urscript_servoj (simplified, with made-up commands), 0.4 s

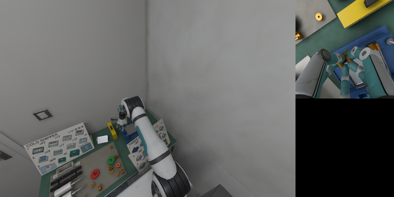R joints 3 60 76 15 45 70, 693 12 166, -1 18 -98, 12 -98 -18, 12, tips 0 -13 144, 20 -7 148, 8 12 144, -8 12 145, -20 -7 148. Torso joints 872. Base. Camera 17 138 1033, 67 -44 -60, -55 -83 0
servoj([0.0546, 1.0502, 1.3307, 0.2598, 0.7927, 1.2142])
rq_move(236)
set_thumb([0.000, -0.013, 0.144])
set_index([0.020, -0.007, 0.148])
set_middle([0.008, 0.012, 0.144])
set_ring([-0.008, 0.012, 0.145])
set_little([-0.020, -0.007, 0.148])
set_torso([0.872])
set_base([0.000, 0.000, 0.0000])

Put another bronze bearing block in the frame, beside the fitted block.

servoj([0.0904, 1.1222, 1.2243, 0.2536, 0.8222, 1.2716])
rq_move(254)
set_thumb([0.000, -0.012, 0.143])
set_index([0.009, -0.003, 0.142])
set_middle([0.006, 0.008, 0.142])
set_ring([-0.004, 0.006, 0.142])
set_little([-0.009, -0.003, 0.142])
